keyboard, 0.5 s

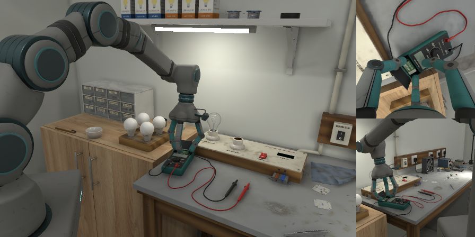R 23 445 956, -6 98 -17, -97 -10 -20, 50, tips 0 -38 178, 25 14 175, -33 19 179. Camera 498, 1 32 95, 100 -2 0

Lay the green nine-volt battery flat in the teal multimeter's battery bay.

> d7 f1 s7 k3 e1 j7 z26 thumb 0 -8 0 index 13 8 4 middle -7 4 0
